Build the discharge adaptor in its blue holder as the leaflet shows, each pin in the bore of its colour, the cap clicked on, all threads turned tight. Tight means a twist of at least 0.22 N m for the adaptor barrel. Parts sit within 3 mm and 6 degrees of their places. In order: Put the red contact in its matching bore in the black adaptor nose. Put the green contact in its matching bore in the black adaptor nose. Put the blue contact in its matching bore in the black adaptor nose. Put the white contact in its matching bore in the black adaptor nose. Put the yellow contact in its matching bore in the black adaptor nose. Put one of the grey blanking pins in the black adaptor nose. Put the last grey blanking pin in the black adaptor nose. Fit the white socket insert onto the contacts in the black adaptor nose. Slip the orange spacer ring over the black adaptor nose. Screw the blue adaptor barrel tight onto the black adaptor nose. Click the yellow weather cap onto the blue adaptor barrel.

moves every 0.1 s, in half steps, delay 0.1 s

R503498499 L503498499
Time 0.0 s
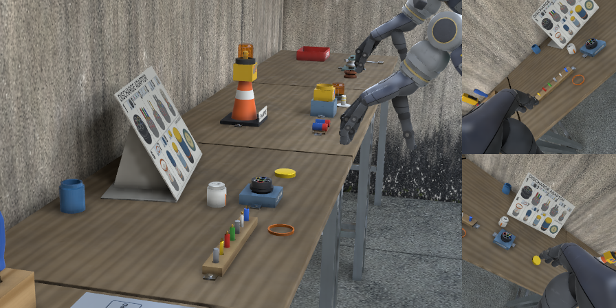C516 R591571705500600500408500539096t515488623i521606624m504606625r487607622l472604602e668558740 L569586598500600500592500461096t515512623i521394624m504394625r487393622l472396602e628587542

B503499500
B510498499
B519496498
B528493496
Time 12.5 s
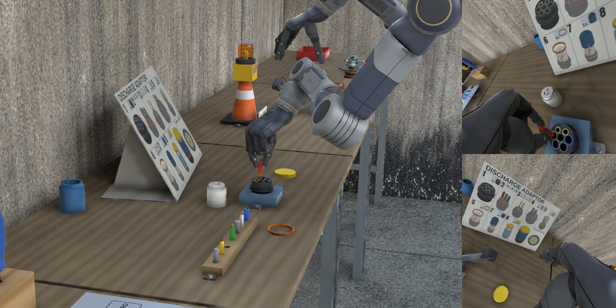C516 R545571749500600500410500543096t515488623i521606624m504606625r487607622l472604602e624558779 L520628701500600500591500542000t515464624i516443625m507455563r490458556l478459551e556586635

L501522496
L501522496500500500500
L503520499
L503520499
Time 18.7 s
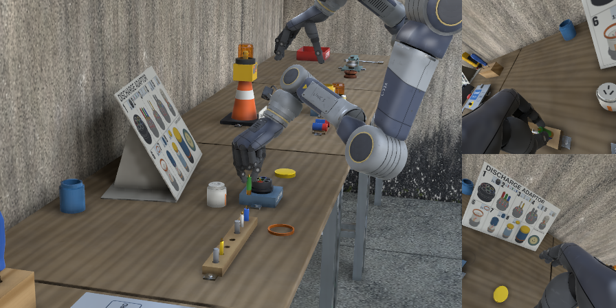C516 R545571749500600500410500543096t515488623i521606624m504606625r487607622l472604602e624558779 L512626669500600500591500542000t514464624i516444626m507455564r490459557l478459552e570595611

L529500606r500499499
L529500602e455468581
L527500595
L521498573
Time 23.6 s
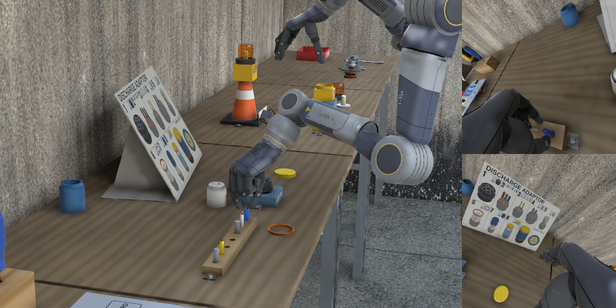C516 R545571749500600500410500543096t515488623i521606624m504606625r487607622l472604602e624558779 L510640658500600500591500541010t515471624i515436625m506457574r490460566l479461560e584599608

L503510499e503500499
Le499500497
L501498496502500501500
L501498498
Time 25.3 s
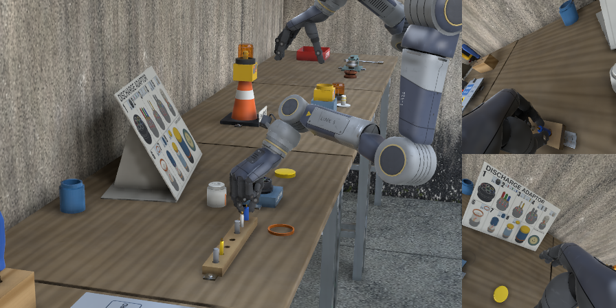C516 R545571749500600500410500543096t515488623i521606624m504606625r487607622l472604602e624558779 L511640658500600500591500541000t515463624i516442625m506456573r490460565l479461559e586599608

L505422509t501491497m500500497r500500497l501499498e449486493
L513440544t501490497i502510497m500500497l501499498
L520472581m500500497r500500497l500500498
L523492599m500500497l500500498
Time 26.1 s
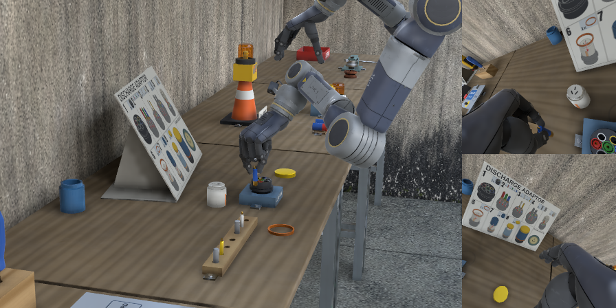C516 R545571749500600500410500543096t515488623i521606624m504606625r487607622l472604602e624558779 L516626685500600500591500541000t515463624i517442625m506456566r490459558l479460553e561591622

L524500591
L519500572t502490497m500499499r500499499l500499499
L514500546
L507500520
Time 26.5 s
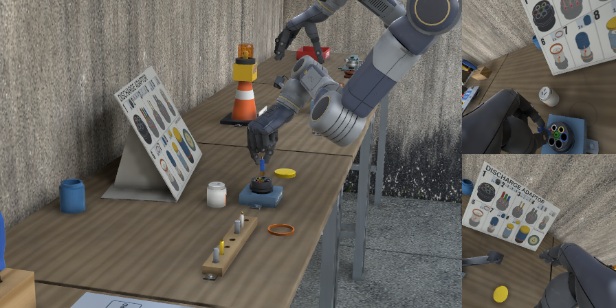C516 R545571749500600500410500543096t515488623i521606624m504606625r487607622l472604602e624558779 L521627705500600499591500541000t515463624i517442625m506456563r490459557l478459551e556585639

L503498503r499499499
L501498496
hold
hold
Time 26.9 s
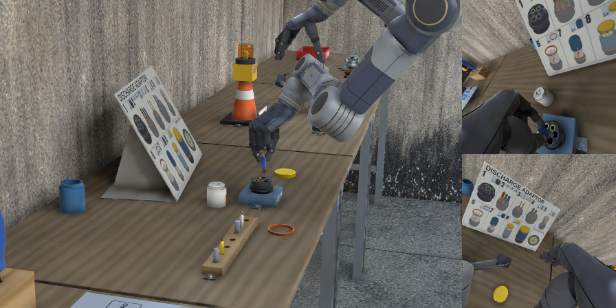C516 R545571749500600500410500543096t515488623i521606624m504606625r487607622l472604602e624558779 L522627708500600500591500541000t515463624i517442625m506455563r490458556l478458551e556584642

hold
L501506498499500504500
L500514500497500507500
L502520501
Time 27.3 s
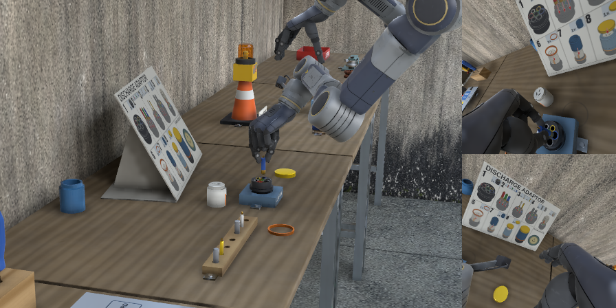C516 R545571749500600500410500543096t515488623i521606624m504606625r487607622l472604602e624558779 L522628708498600499591502541000t515463624i517442625m506455563r490458556l478458551e556584642

L503522499
L501522496
L501522496
L501522498
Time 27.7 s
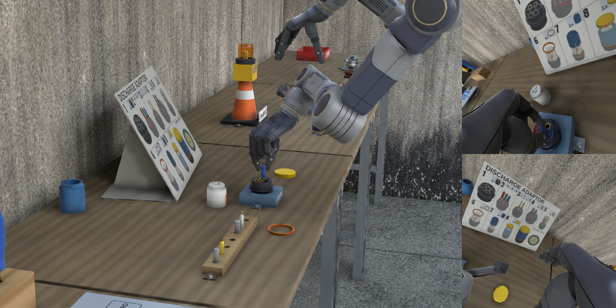C516 R545571749500600500410500543096t515488623i521606624m504606625r487607622l472604602e624558779 L522633708497600498591504541000t515463624i517442625m506455563r490458556l478458551e557585642

L501520498
L501510498
L501502496
hold
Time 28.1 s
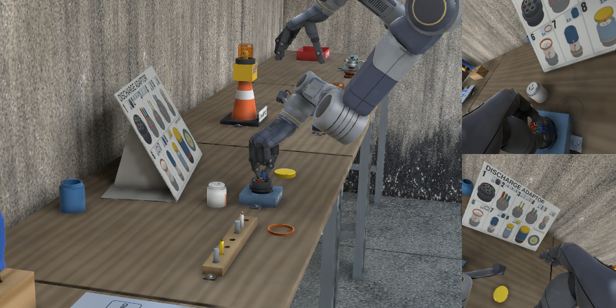C516 R545571749500600500410500543096t515488623i521606624m504606625r487607622l472604602e624558779 L522636708497600498591504541000t515463624i517442625m506455563r490458556l478458551e558585642

hold
Lt502492498i501507498
Lt501497499i500502499
Lt500501500i500499500
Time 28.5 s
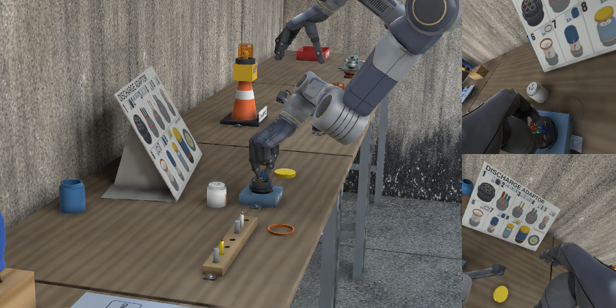C516 R545571749500600500410500543096t515488623i521606624m504606625r487607622l472604602e624558779 L522636708497600499591504541000t516463624i517442625m506455563r490458556l478458551e558585642

Lt500502500i500498500
Lt500503500i500497500
Lt500504500i500496500
Lt500505500i499496500m500502503r500500503l501502503
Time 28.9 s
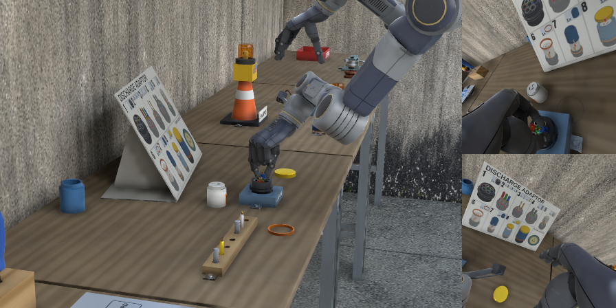C516 R545571749500600500410500543096t515488623i521606624m504606625r487607622l472604602e624558779 L522636708497600499591504541004t515466624i517439625m506455563r490458556l478458551e558585642

Lm500501504r500501504l500501503
Lm500501508r500502507l501502505
Lt500501500r500500504l500501503
L501496498m500500503r500500504
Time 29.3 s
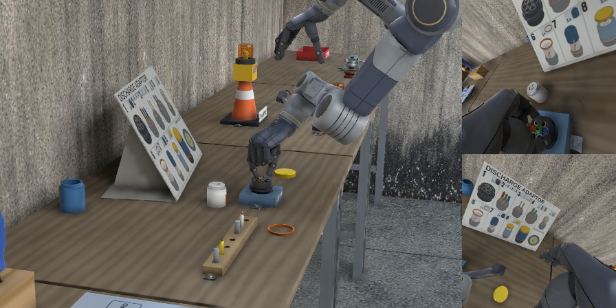C516 R545571749500600500410500543096t515488623i521606624m504606625r487607622l472604602e624558779 L522636708497600499591504541009t515470624i516436625m506457569r490459561l478460555e558585642

L500482496m500500502r500500502l500500502e489492500
L499468487t500501500m500500502r500500502
L492470456r500500502
L482482420501500498500m500500502l501500502
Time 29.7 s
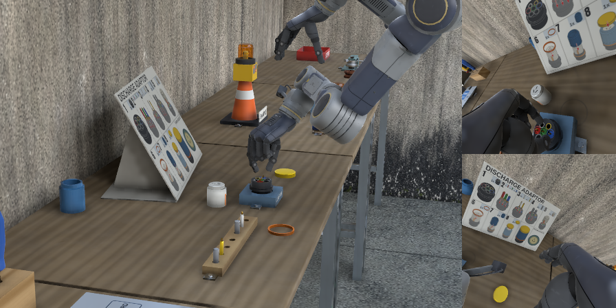C516 R545571749500600500410500543096t515488623i521606624m504606625r487607622l472604602e624558779 L521632706497600499591504541009t515471624i516436625m506457572r490459564l478460557e557585641

L479492401i499500500r500501501
L477498394501498498500r500501501e527528416
L477500394l500501501e536526420
L477500396e550524427
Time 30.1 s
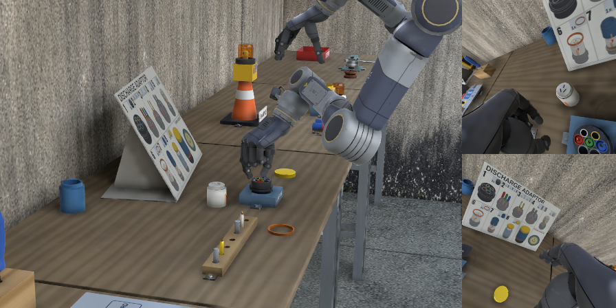C516 R545571749500600500410500543096t515488623i521606624m504606625r487607622l472604602e624558779 L516630685498600500591502542010t515471624i515436625m507457574r490460566l479460559e561591623

L477500396498500499500e561522438
L477500396e567520449
L477500394501500498500e573520462
L480504399e575516478
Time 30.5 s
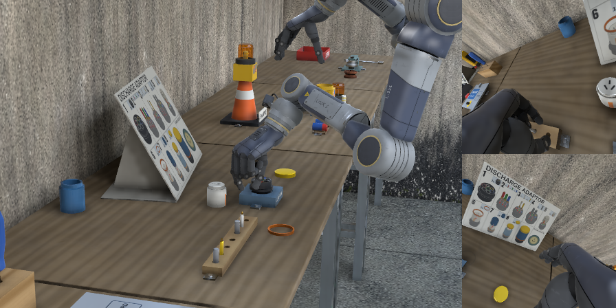C516 R545571749500600500410500543096t515488623i521606624m504606625r487607622l472604602e624558779 L511631662499600500591501541010t515471624i515435625m507457574r490460566l478461560e575596609

L484528425
L492554456
L497554480
L500538494
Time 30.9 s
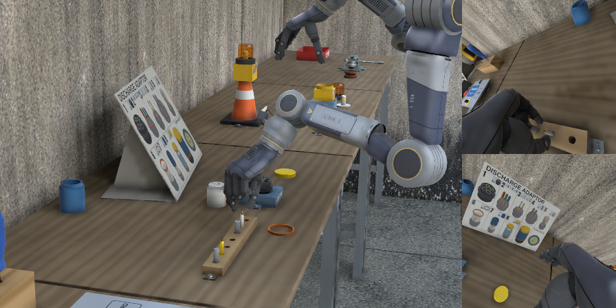C516 R545571749500600500410500543096t515488623i521606624m504606625r487607622l472604602e624558779 L508638649500600500591500541010t515471624i515435625m507457574r490460566l478461560e591600608

L501520498
hold
hold
hold
L503498497t500496500i501505500
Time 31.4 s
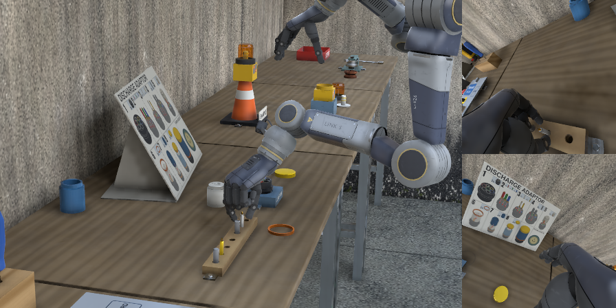C516 R545571749500600500410500543096t515488623i521606624m504606625r487607622l472604602e624558779 L508642648500600500591500541010t515471624i515435625m507457574r490460566l478461560e594600610

hold
Lt500496500i501506500
Lt500496500i501505500
Lt499496500i500505500
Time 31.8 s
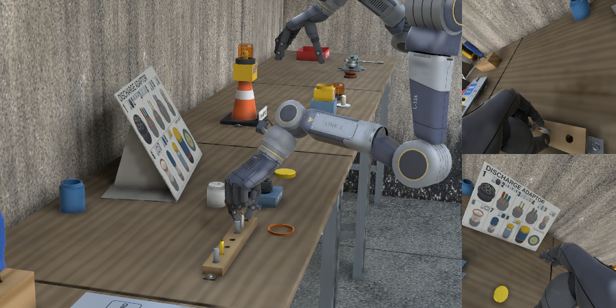C516 R545571749500600500410500543096t515488623i521606624m504606625r487607622l472604602e624558779 L508642648500600500591500541004t515467624i516440626m507457574r490460566l478461560e594600610

Lt499496500i500505500
Lt500496500i500506500
L503496499t500499499i500503499
L503484499t501494498i501506497m500500499r500500499l501499499
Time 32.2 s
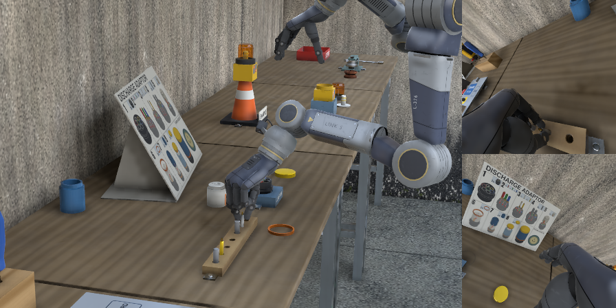C516 R545571749500600500410500543096t515488623i521606624m504606625r487607622l472604602e624558779 L508642648500600500591500541000t515464625i516445626m506457574r490460566l478461560e594600610

L503468499t502490497i502510496m500500497r500500497l501500497
L503446499t502488496i502511496
L505430504m500500497r500500497l501500497e453492477
L509440532t501490497i501509497m500500497r500500497l501499497
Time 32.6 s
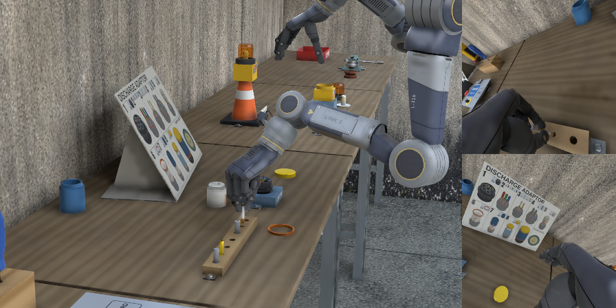C516 R545571749500600500410500543096t515488623i521606624m504606625r487607622l472604602e624558779 L508635648500600500591500541000t515463624i517446625m507457571r490460564l479461557e592600609

L514462563t501492498i501508497m500500497
L516482586t501494498i501508497m500500497r500500497l500500498
L517496593t501492498i501509497m500500497r500499497l500500498
L518500595t502491497i502510497m500500497l500500498e427476544
